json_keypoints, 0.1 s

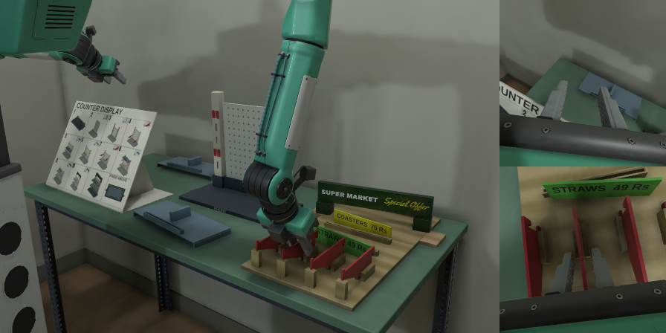R 97 -631 37, 50 -21 -84, -38 -93 0, 25. L 494 38 335, 86 1 -51, 0 -100 -1, 42. Base. Camera -771 -791 478, 91 28 -29, 29 -96 -2
{"right": {"points": [36.9, -606.6, 137.7, 105.6, -610.7, 36.8, 88.9, -652.0, 37.0]}, "left": {"points": [390.7, 36.7, 395.9, 494.4, 6.4, 334.9, 494.2, 68.8, 335.5]}, "base": [0.0, 0.0, 0.000]}

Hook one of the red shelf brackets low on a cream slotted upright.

{"right": {"points": [37.4, -606.4, 137.3, 101.6, -621.8, 36.5, 94.0, -640.7, 36.6]}, "left": {"points": [391.0, 36.1, 395.8, 494.6, 5.8, 334.7, 494.4, 68.3, 335.4]}, "base": [0.0, -0.2, 0.000]}
